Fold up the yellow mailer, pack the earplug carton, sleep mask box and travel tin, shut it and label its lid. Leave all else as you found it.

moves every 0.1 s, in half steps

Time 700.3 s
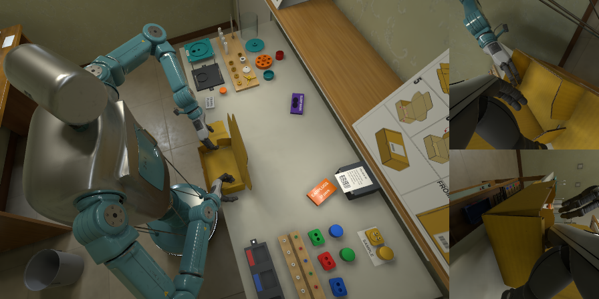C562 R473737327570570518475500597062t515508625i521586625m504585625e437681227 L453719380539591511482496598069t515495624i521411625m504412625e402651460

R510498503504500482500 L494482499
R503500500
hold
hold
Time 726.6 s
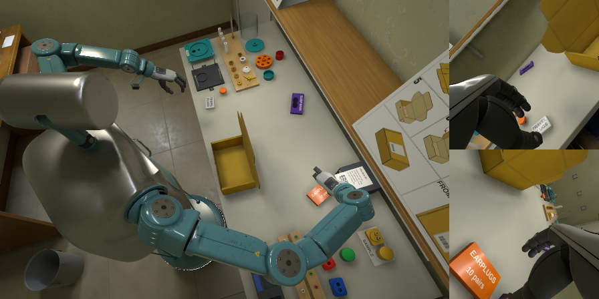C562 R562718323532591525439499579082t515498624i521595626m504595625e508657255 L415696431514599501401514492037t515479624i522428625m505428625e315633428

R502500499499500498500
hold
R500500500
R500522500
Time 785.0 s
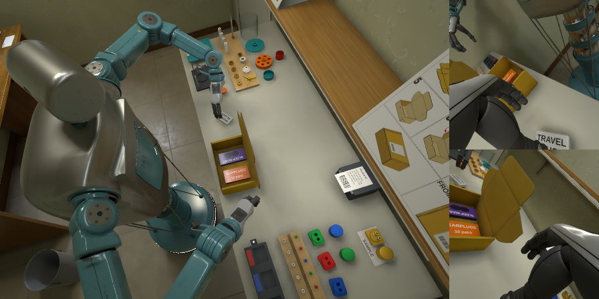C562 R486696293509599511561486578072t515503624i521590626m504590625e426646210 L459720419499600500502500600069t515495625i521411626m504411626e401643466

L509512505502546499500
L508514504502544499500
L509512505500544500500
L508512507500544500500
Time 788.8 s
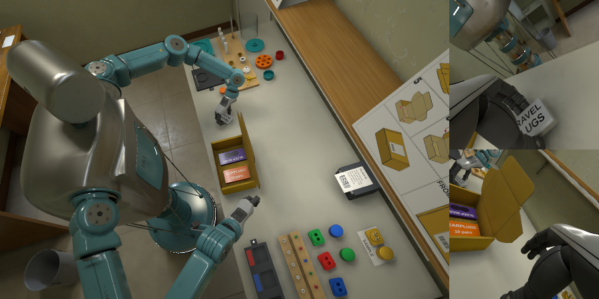C562 R486696293509599511561486578072t515503624i521590626m504590625e426646210 L463743422500600500565500576047t515487625i521426626m504424626e423658447

Lt501489499i500505499m500504499
Lt501482498i499508498m500506499
Lt501483498i499510498
Lt501483498i499512498m500507499
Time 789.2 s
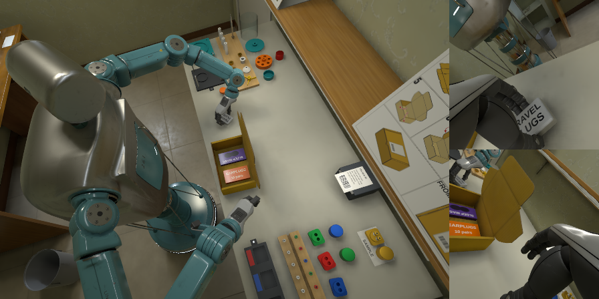C562 R486696293509599511561486578072t515503624i521590626m504590625e426646210 L463743422500600500565500576043t515484624i521426625m504426625e423658447

hold
Lt501483497
hold
L500498500
L500488500
L500478500
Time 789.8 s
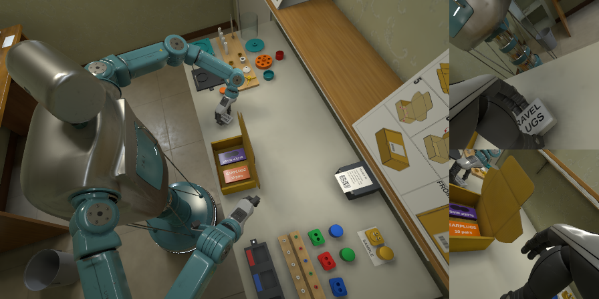C562 R486696293509599511561486578072t515503624i521590626m504590625e426646210 L463742422500600500565500576043t515484625i521426626m504426626e423658448

L500472500
L498472501
L500480500
hold
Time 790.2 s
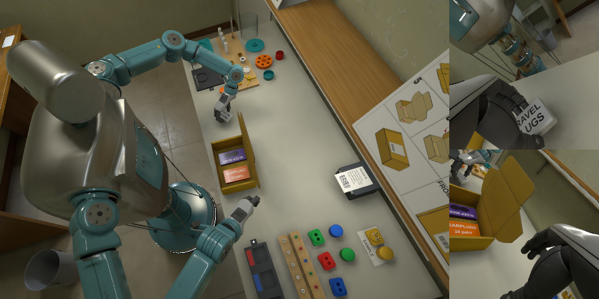C562 R486696293509599511561486578072t515503624i521590626m504590625e426646210 L463737422500600500565500576043t515484625i521426626m504426626e422655450

hold
hold
L501472484500486500500
L501442469500470500500
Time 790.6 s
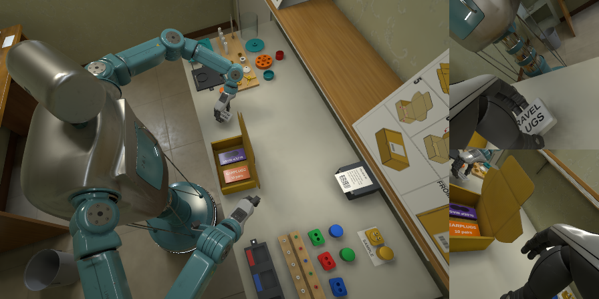C562 R486696293509599511561486578072t515503624i521590626m504590625e426646210 L463733420500600500560500580043t515484625i521426626m504426626e421654451

L502430460500462500500
L501438459500462500500e475462527
L502450450500462500500e482466519
L502462443498462501500
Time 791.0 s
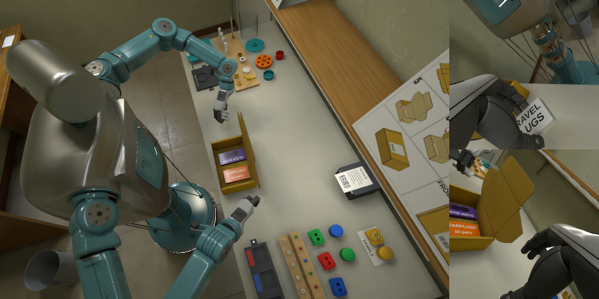C562 R486696293509599511561486578072t515503624i521590626m504590625e426646210 L463721410500600501535499593043t515484625i521426626m504426626e416646457

L501476436498462501500
L502484430498462501500
L502490425500462500500
L503494422500464500500e512484493
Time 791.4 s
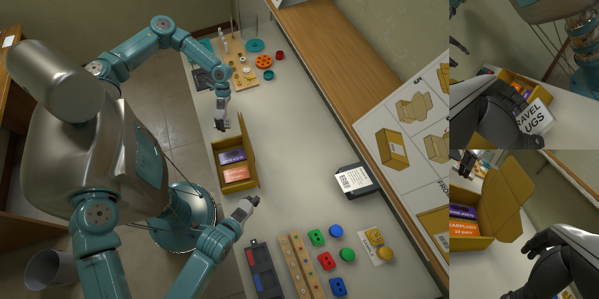C562 R486696293509599511561486578072t515503624i521590626m504590625e426646210 L463718395500600501509499600043t515484625i521426626m504426626e415644457

L506496417499466498500t500483497i500511498m501506498e525482483
L511496413499470498500e534480476
L514496411498478501500e546486462
L515498412498486501500e552488452
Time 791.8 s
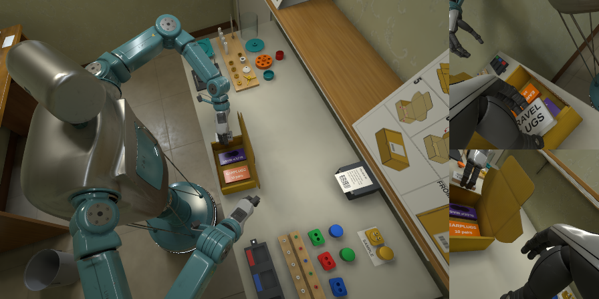C562 R486696293509599511561486578072t515503624i521590626m504590625e426646210 L466717377500600500490500599043t515484624i521427626m504426626e423640452

L520498414500490500500
L520500414500490500500
L521500413499490498500
L521500413499492498500e547486430
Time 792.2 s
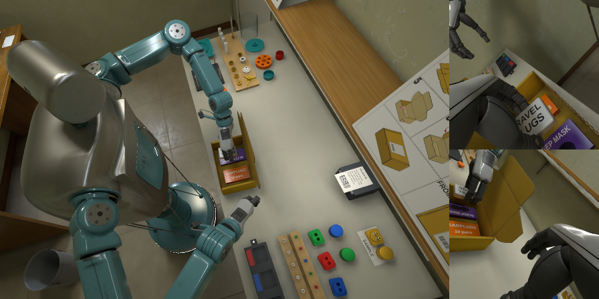C562 R486696293509599511561486578072t515503624i521590626m504590625e426646210 L470717359500600500483500599043t515484624i521427626m504426626e434638439

L521500413500492500500
L519500420500492500500
L511498449
L504498482
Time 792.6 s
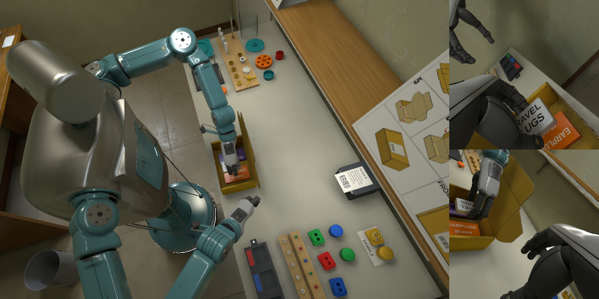C562 R486696293509599511561486578072t515503624i521590626m504590625e426646210 L473717345500600501479499598043t515484624i521427626m504426626e441636426

hold
hold
hold
L505536496500498500500
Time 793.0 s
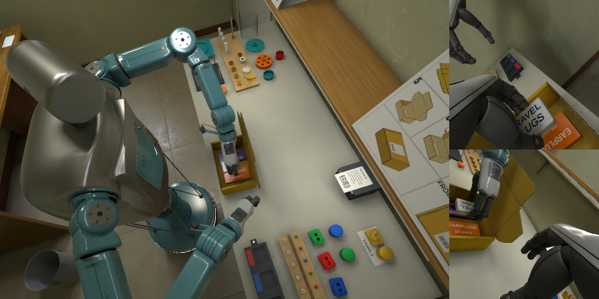C562 R486696293509599511561486578072t515503624i521590626m504590625e426646210 L473717345500600500479500598043t515484624i521427626m504426625e441636426

L509570495e507542479
L507584499500498500500
L506574501
L501560502
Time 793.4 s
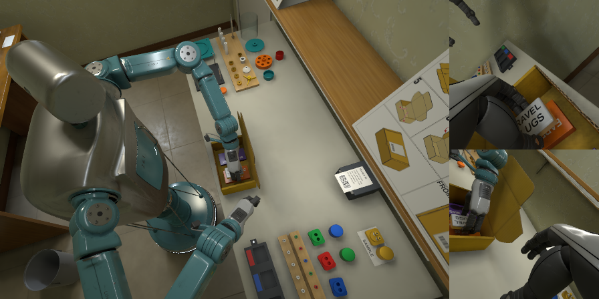C562 R486696293509599511561486578072t515503624i521590626m504590625e426646210 L474734345500600500477500597043t515484624i521427626m504426625e442647422

L500542500e493546498
L500520500e494530502
L501506502t502483497m500507498
hold
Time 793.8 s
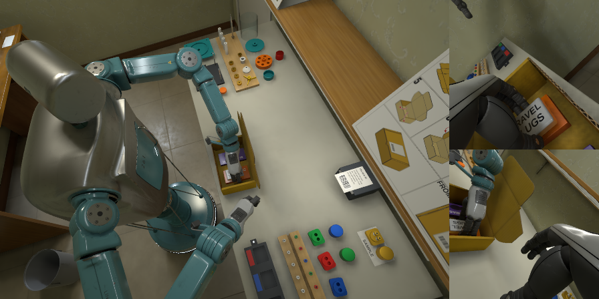C562 R486696293509599511561486578072t515503624i521590626m504590625e426646210 L474738345500600500478500597043t515484624i521427626m504426625e441653422

hold
Lt501487498i500508498m500505498
Lt500496500i500503500m500502500
Lt499500500i500499500m500499500
Lt500501500i500498500m500498500
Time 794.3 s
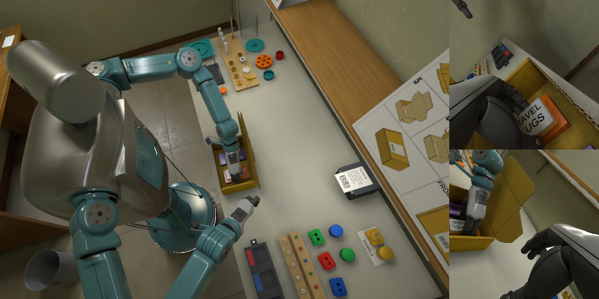C562 R486696293509599511561486578072t515503624i521590626m504590625e426646210 L474738345500600500477500597046t515486625i522425626m504425626e441653422

Lt500501500i500498500m500498500
Lt500502500i500498500m500498500
Lt500505500i500493500m500494500
Lt500506500i500491500m500492500
Lt500503500i500493500
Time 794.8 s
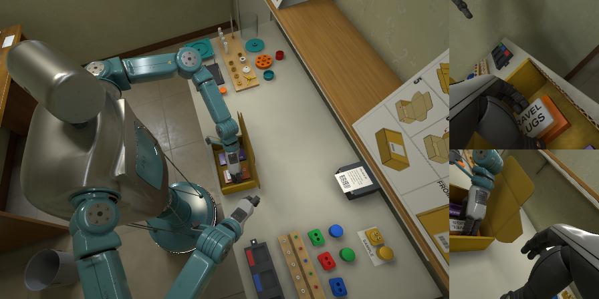C562 R486696293509599511561486578072t515503624i521590626m504590625e426646210 L474738345500600500477500597057t515490625i522418626m504419626e441653422

hold
hold
Li499500500
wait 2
R513478536521516517500 L499460498
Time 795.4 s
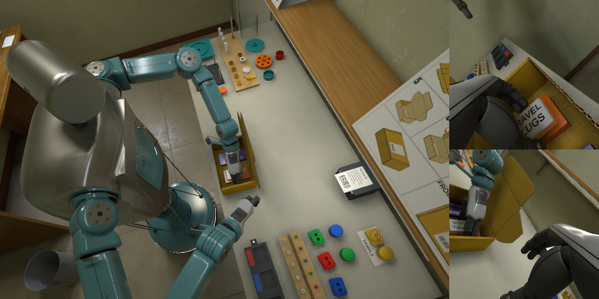C562 R486696293509599511561486578072t515503624i521590626m504590625e426646210 L474738345500600500477500597061t515491625i521415626m504416625e441653422

R525456569540532535500 L496420498
R530446585549538543500 L493400501e502424522
R528450579548536539500 L492408503e497430520
R518468549531524524500 L494442502
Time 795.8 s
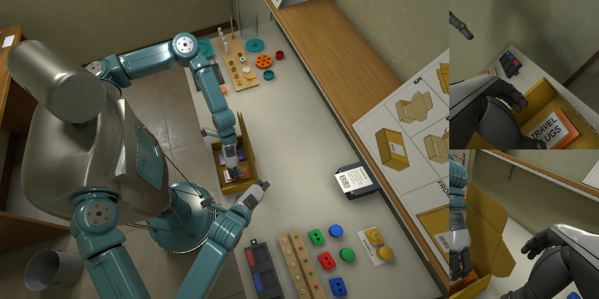C562 R491686310489590541582484555072t515503624i521590626m504590625e436654216 L473720345500600500477500597061t515491625i521415626m504416625e441639426

R507488519
hold
R500500500500500500500 L500500500
hold
R499500498
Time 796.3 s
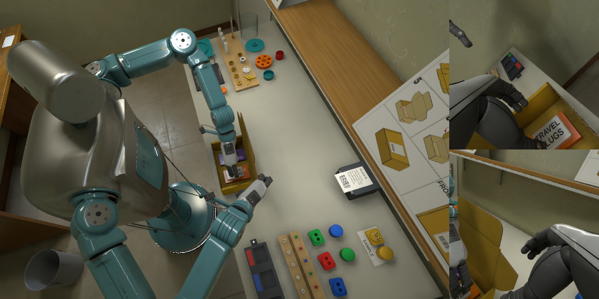C562 R492684313487588547585485551072t515503624i521590626m504590625e437655217 L473717345500600500477500597061t515491625i521415626m504416625e441638427

R506490518512508509500t500505500i500495500m500494500 L493498518500500497500t500495500i500504500m500506500
R516470551531522527500t500511500i500490500m500489500 L482496549502500493500t500490500i500510500m500511500
R523454578545534539500t500512500i500489500m500488500 L471496573503500490500t500489500i500511500m500512500
R527450588550538542500t500511500i500489500m500488500 L465502583501500489500t500489500i500512500m500507500e459476567
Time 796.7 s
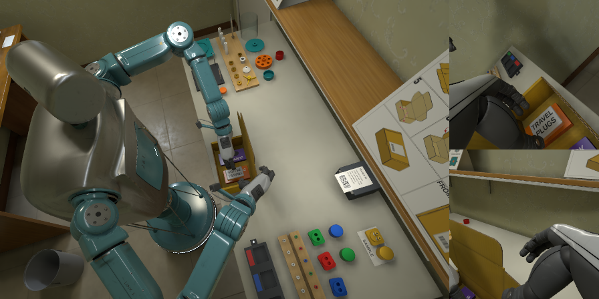C562 R494679322482575564593491536054t515512625i521581626m504581625e441659222 L470716354504600501477500597043t515483625i521424626m504426626e437634434

R521460570539530533500t500510500i500488500m500488500 L465508583501500489500t500492500i500506500m500506500e455482565
R510480533521516517500t500509500i500494500m500495500 L465512583504502489500t500497500i500505500e447494569
Rt500504500i500494500m500495500 L466512584504502489500t500498499i500504499m500502499e437518572
Rt500503500 L466512584504500489500t501490498i500508498m500504499
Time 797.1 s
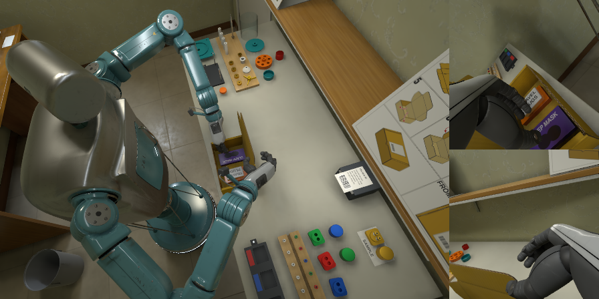C562 R497673332482559579597500522034t515522625i521571626m504571625e445663227 L463718371513599503478500598030t515476625i521432626m504431625e426634449

Rt500503499i500497499m500498499 L473510566503500490500t500498500i501500500m500501500
Rt501514497i500491498m500495499 L486506531
Rt500502500i500498500m500499500 L498502507i500496501
Rt500508498i500495499m500497499 Lt500502500m500499500
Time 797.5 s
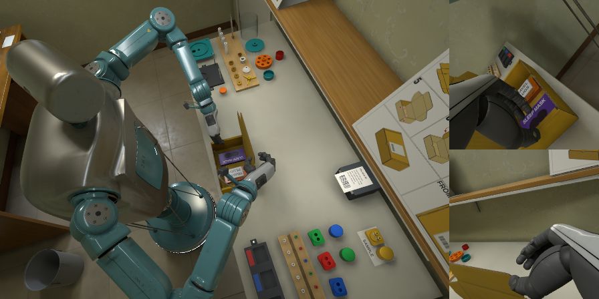C562 R497673332482559579597500522020t516531623i521564625m504566625e445663227 L460719380518598504478500598026t515474624i521432626m504433625e418635456

Rt499495501i500504501m500502501
hold
hold
R497512515m500501500 L502514499
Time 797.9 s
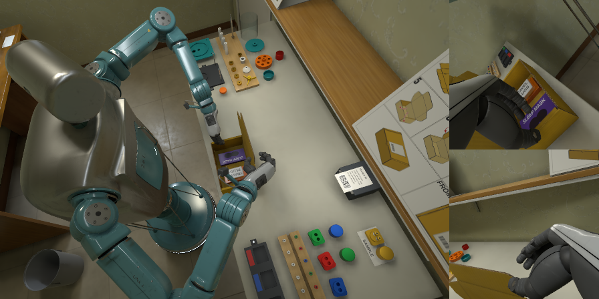C562 R497673332482559579597500522026t515526624i521567625m504568625e445663227 L460719380517598504478500598028t515475624i521432626m504432625e418635456

R494524532498502501500i500501500 L500530500
R491530540 L500540500
R491528540 L501538502
R491530537 L500536500
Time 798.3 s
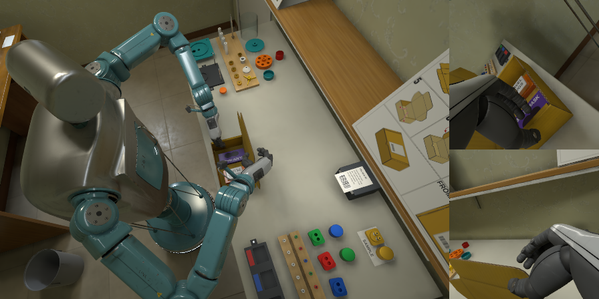C562 R495678339482559579598501522028t515526624i521568625m504568625e447668233 L460727380517598504478500598028t515475624i521432626m504432625e419640455

R491528535501500502500 L500534500
R494516522 L502522499500502500500
R499506508 L502508499
hold
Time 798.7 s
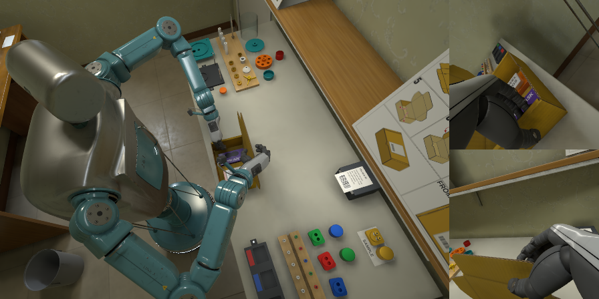C562 R494682344482559579598501522028t515526624i521568625m504568625e448672236 L460731380517598504479500598028t515475624i521432626m504432625e420643454

hold
hold
Rt500504500i500495500m500495500 Lt500495500i500506500m500505500
hold
Rt500504500i500495500m500495500 Lt500495500i500506500m500505500
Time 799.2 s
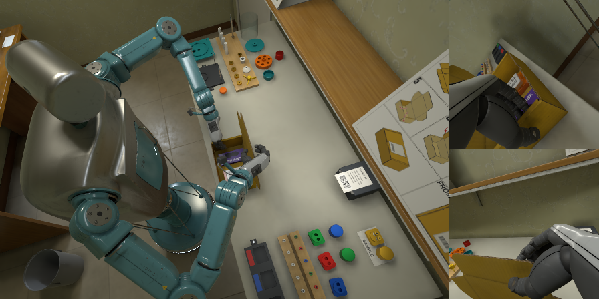C562 R494682344482559579598501522022t515528624i521565626m504565625e448672236 L460731380517598504479500598021t515471624i521436626m504435625e420643454

Rt500504500i500495500m500495500 Lt500496500i500506500m500505500
Ri500495500m500495500 Lt500496500i500506500m500505500
Rt500503500i500494500m500495500 Lt500496500i500506500m500505500
Rt500503500i500494500m500495500 Lt500496500i500507500m500505500
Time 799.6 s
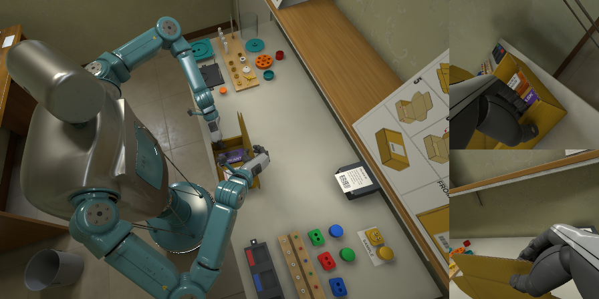C562 R494682344482559579598501522012t515532624i521559626m504559625e448672236 L460731380517598504479500598010t515467624i521443626m504441625e420643454

Rt500504500i500494500m500495500 Lt500496500i500507499m500505500
Rt500504500i500494500m500495500 Lt500501500i500501499m500505500
Rt500504501i500495500m500494500 Lt500494498i500507498m500502499
Rt500504500 Lt502481493i499514495m500504497
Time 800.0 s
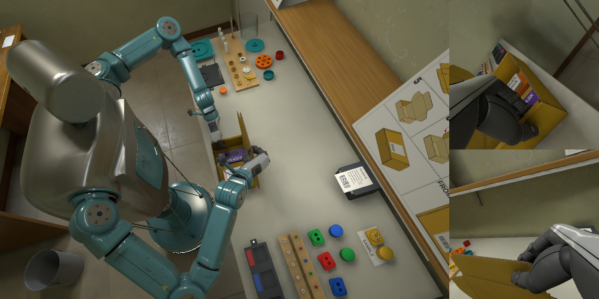C562 R494682344482559579598501522002t515536625i521553626m504553626e448672236 L460731380517598504479500598007t515467625i521445626m504445626e420643454

Rt500501500i500497499m500499500 Lt503470487i498521491m500508495
Rt501512495i499490496m500496497 Lt504467485i498522489m501509495
Rt503524489i498483492m501493495 Li497523489
Rt504532484i498479489m501490494
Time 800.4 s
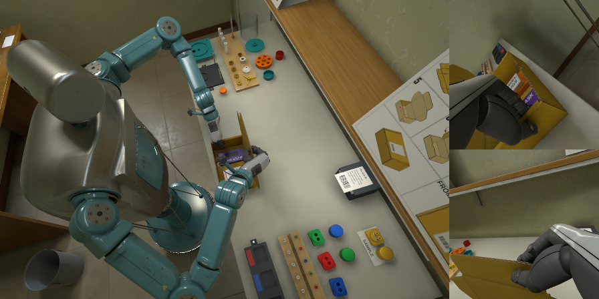C562 R494682344482559579598501522000t515538624i522550625m504551625e448672236 L460731380517598504479500598004t515465624i522447626m505446625e420643454

hold
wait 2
L500506500
R497500500499500496500 L500510500
R488502497505500474500 L498510501
